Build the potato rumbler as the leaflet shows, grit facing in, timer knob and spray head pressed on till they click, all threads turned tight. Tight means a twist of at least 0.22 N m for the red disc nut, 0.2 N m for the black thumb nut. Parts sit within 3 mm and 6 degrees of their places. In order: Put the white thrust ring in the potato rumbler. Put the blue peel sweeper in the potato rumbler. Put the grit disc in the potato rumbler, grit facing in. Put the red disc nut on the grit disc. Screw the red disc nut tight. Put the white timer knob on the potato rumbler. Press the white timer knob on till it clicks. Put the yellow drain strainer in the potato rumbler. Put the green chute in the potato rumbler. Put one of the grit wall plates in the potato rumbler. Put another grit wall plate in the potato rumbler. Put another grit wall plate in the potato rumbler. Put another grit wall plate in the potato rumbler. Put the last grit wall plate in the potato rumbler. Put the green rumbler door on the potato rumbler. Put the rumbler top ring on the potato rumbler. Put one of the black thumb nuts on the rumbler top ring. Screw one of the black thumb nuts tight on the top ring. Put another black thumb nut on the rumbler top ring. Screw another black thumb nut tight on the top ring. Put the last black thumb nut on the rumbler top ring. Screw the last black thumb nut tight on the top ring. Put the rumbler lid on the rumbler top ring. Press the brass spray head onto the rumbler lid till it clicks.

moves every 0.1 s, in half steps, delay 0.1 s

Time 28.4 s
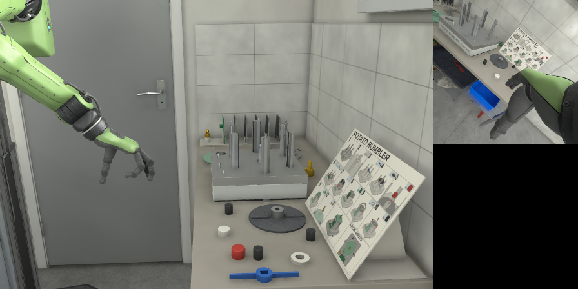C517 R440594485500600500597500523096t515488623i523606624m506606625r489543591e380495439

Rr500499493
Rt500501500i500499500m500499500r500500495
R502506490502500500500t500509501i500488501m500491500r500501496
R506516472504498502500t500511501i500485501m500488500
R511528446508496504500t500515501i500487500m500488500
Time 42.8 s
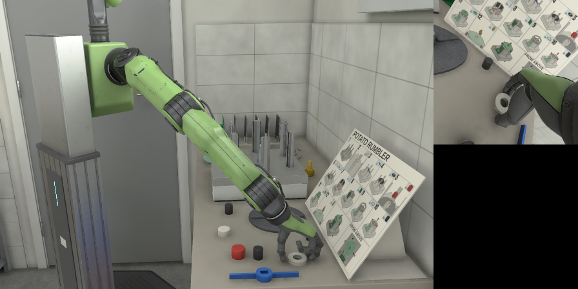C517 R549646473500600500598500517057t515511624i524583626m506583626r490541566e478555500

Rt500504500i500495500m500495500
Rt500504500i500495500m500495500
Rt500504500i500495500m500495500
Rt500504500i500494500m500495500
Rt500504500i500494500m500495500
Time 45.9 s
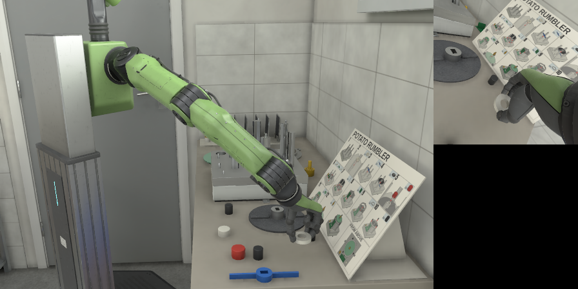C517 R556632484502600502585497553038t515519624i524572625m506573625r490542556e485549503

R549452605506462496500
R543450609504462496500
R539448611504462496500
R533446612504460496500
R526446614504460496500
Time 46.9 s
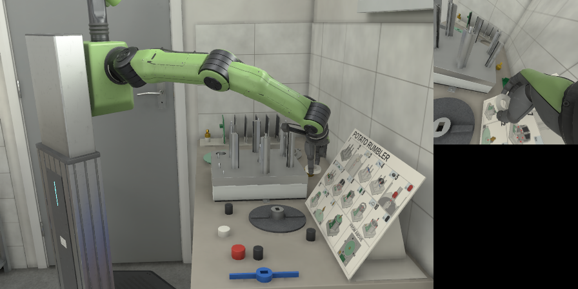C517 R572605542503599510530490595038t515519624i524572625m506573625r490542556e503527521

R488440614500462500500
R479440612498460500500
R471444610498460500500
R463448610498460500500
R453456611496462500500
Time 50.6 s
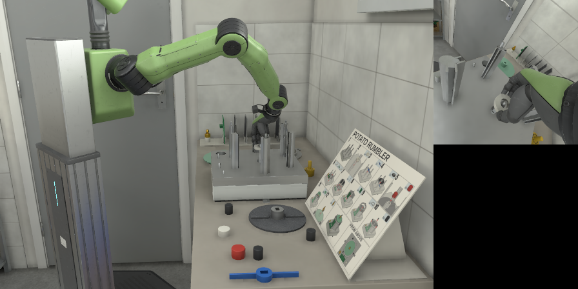C517 R538610602500600498470502595038t515519624i524572625m506573625r490542556e510511547

R500534500e500536498
R500546500e500544500
R500552500e500548500
R500544502e500546500
R500530502e500536500
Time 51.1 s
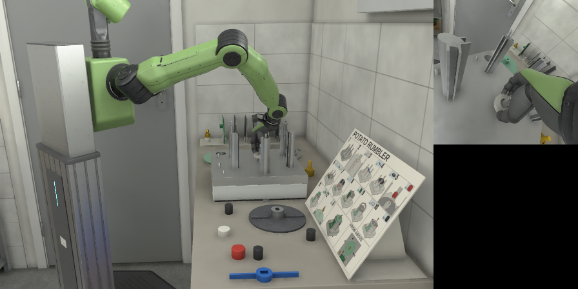C517 R538621602500600498470502595038t515519624i524572625m506573625r490542556e510522547

R500514502
hold
R500500500
hold
hold
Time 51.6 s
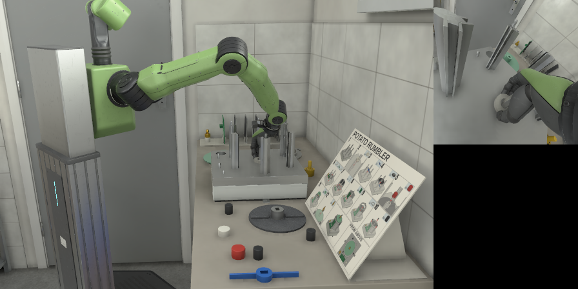C517 R538623602500600498470502595038t515519624i524571625m506572625r490542556e510524547

Rt502516497i498492499m501493498r500501500
Rt500505500i499498500m500498500r500501500
Rt500499500i500501500m500501500r500499500
Rt500498500i500502500m500502500r500499500
Rt500497500i500503500m500504500
Rt500496500i500505500m500505500
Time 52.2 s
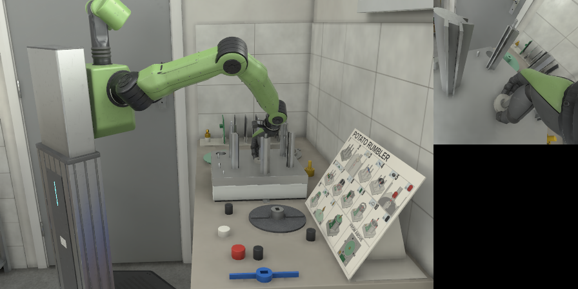C517 R538623602500600498470502595042t515517625i524573625m506574625r490542556e510524547

Rt500493500i500511500m500510500r500499505
Rt500495500i500512500m500510500r500498506
Ri500510500m501509500r500498506
Ri500503500r500499506
R500498500500498500500i500498500
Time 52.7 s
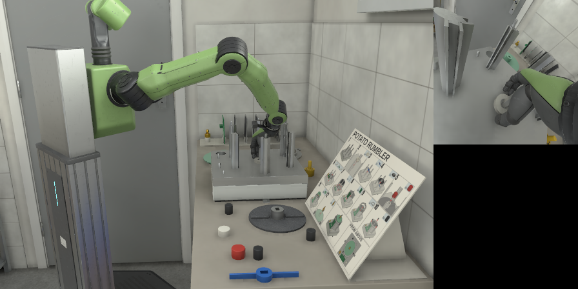C517 R538623602500600498470502595060t515511625i524586626m506585625r490540561e510524547

R500488500500488500500i500496500
R500474500500474500500m500498500
R498458502500458502500m500496500r500500501
R498448502500450502500
R500452500500456502500
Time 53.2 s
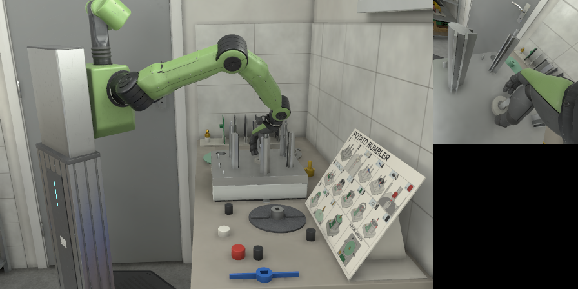C517 R538618602500600498454502589060t515510625i524583626m507586625r490540566e510522550

R500466500500468502500
R500484500500482500500
R500496500500494500500
hold
hold
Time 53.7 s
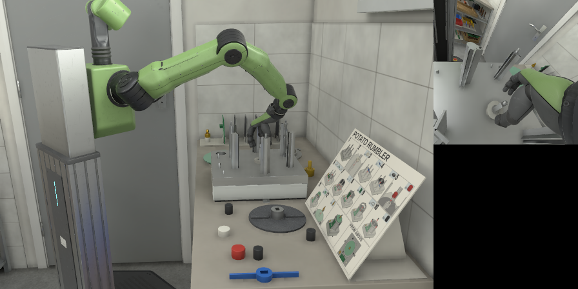C517 R538611602500600499433501575059t515510625i524583626m507584625r490540566e510518556

R500488478500502512500t500499500
R503474454498502524500t500505500i500497500m500497500r500500499
R519468424500510530500t500502500i500499500m500498500r500501500
R535470404500520528500t500507500i500496500m500496500r500500499
R553486393500532518500t500499500i500500499m499500500r500500501
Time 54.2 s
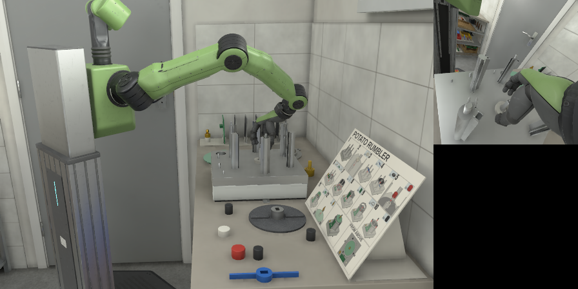C517 R541605588482598500440489579053t515513625i524581626m507581625r490540566e511524549

R563506395498538506500i500501500
R565520399496540496500i500502500m500501500
R565524399494540490500
R559524395494540488500
R555522391494540486500
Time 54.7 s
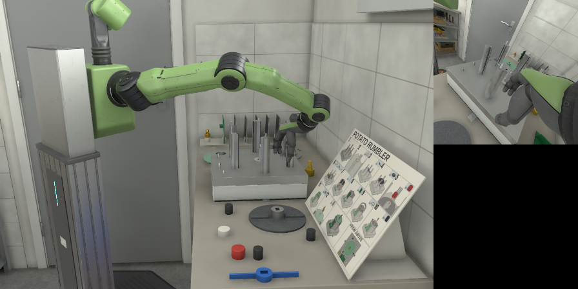C517 R557609561484599504471491595055t515512625i524582625m506582625r490540566e510536535

R547520387494538486500
R539520387494536486500
R528518386492536486500
R520518386492534488500
R511514404494528492500
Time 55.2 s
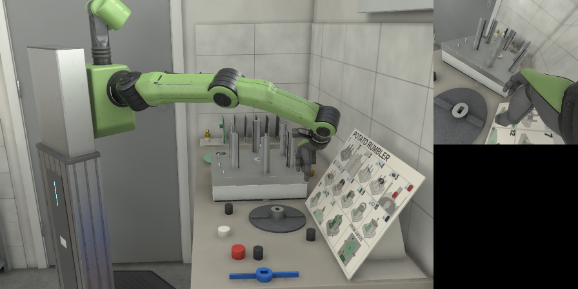C517 R567614531497600502503498600055t515512625i524582625m506582625r490540567e505546524

R503512430496520494500
R502506464496510496500
R502502490498504498500
R502498502
hold
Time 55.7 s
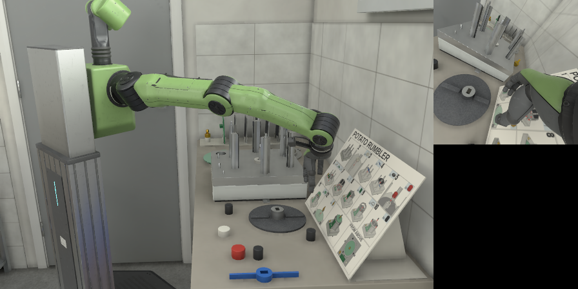C517 R567615522500600500513500599055t515512625i524582625m506582625r490540567e504549521

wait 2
B500500496
B500500485
B500500469
R498500496 B501500452
B501500440
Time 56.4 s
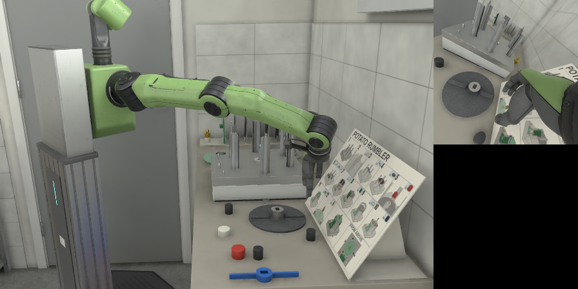C517 R562615508500600500521500598055t515512625i524582625m506582625r490540567e498549513

R498500496 B501500431
B500500428
B500500429
R498498500 B501500434
B501500444
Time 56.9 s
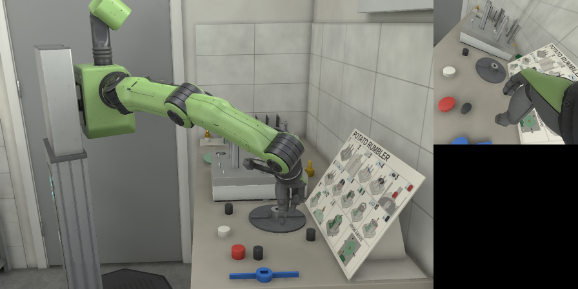C517 R536615467500600500545500590055t515512625i524582625m506582625r490540567e476549488

R502500504 B501500457
B501500473
R502500504 B501500489
R504498504
R504498504
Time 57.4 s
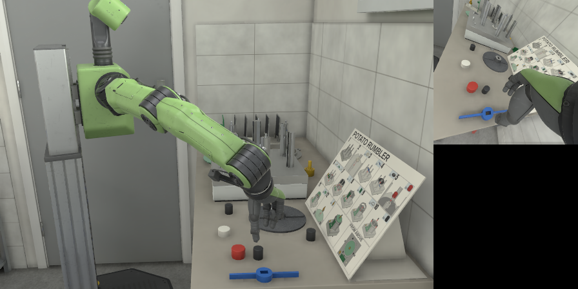C517 R525615455500600500552500585055t515512625i524582625m506582625r490540567e467549481

hold
hold
hold
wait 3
R500504502
R500516502e500516500
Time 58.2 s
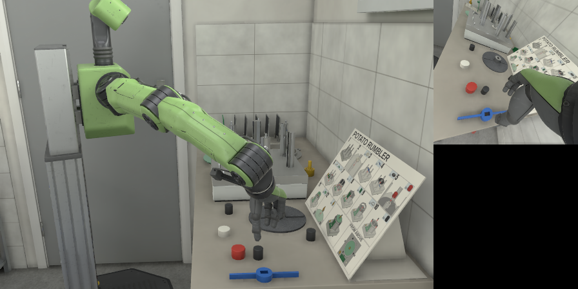C517 R525615456500600500552500585055t515512625i524582625m506582625r490540567e467549481

R500532500e500532500
R500548500e500544500
R500552500e498546500
R500550500e498546500
R500546500e500546500
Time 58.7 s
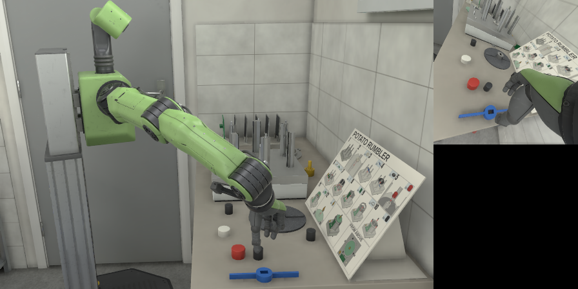C517 R525626456500600500552500585055t515512625i524582625m506582625r490540567e467559481

R500546500e500546500
R500540500e502544500
R500526500e502536502
hold
hold
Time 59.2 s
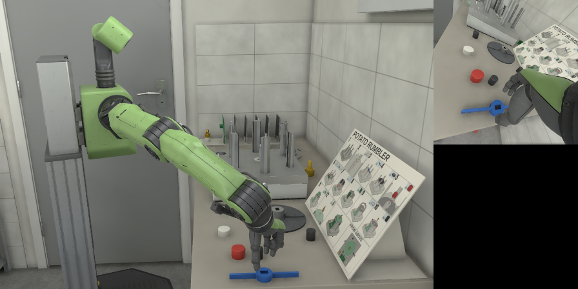C517 R525635456500600500552500585055t515512625i524582625m506582625r490540567e467569481

hold
hold
hold
R500506500500504500500
R500514500500508500500
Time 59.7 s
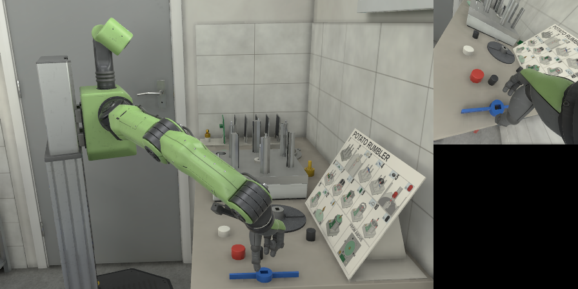C517 R525635456500600500552500585055t515512625i524582625m506582625r490540567e467568481

R502522500500510500500
R502530500500510500500
R500534500500510500500
R500532500500510500500
R500526500498508500500
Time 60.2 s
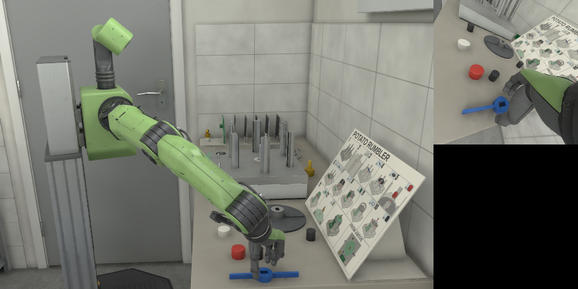C517 R525642456500600500560500580055t515512625i524582625m506582625r490540567e465570480

R500518500
R500510500500502500500
hold
hold
R500500500500500500500t500504500i500496500m500496500
Rt500505500i500495500m500495500
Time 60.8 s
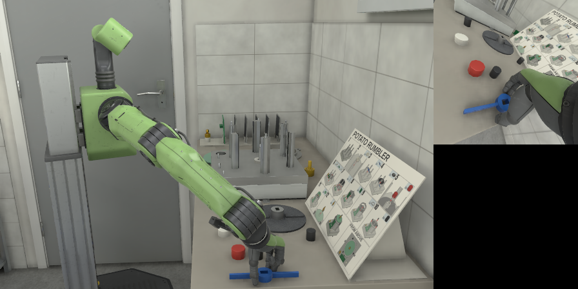C517 R526645456500600499563500578055t515512625i524582625m506582625r490540567e464571479

Ri500495500m500495500
Rt500505500i500495500m500495500
Ri500495500m500495500
Rt500504500i500495500m500495500
Rt500505500i500495500m500495500
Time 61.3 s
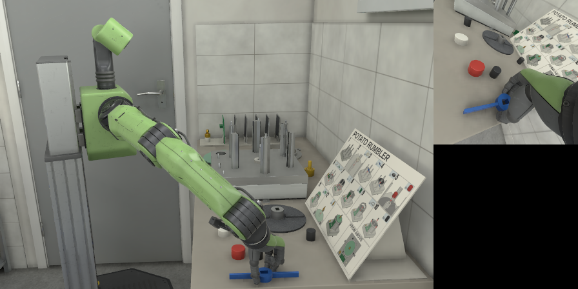C517 R526646456500600499563500578041t515518625i524575625m506574625r490540567e464571479

Rt500505500i500495500m500495500
Rt500501500i500495500m500499500
Rt500502500i500499500m500499500
Rt500513497i499496499m500494498r500500498
Rt502524494i499491498m500490497r500500497
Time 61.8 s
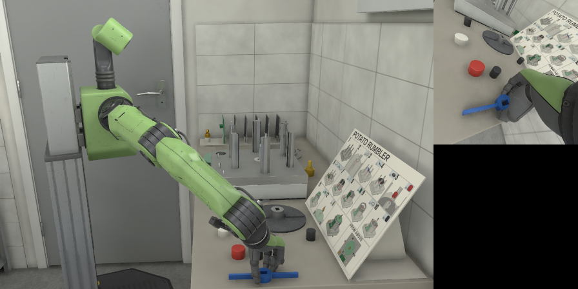C517 R526645456500600499563500578035t515520625i524569626m506571626r490540566e464571479

Ri499491497m500489496
Ri499489497m499488496r500500497
Rr500500497
hold
Rr500500497
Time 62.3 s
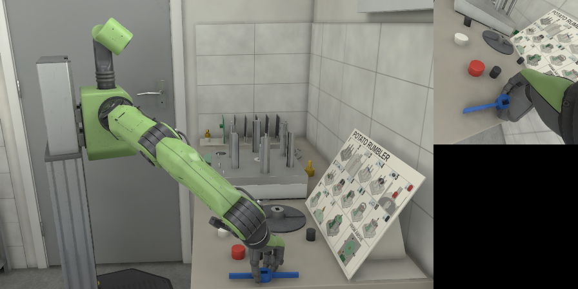C517 R526646456500600499563500578031t516523624i525568625m506570625r490540562e464571479

R500498500
R500490500502500500500t501521494i498491498r500501497
R502478500502498502500
R502466500504498502500
R500458500504498504500r500501498
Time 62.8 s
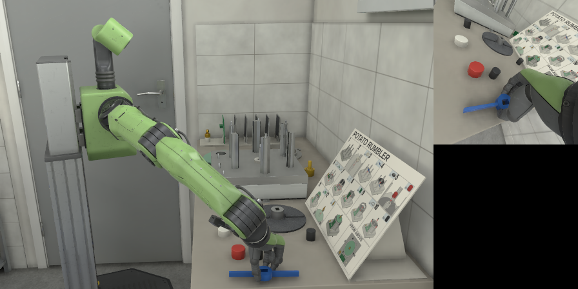C517 R526643456499600500562500579031t516523624i524568625m505570625r490541558e465570480

R500462500504498502500
R500470500502498502500
R500484500r500501499
hold
hold
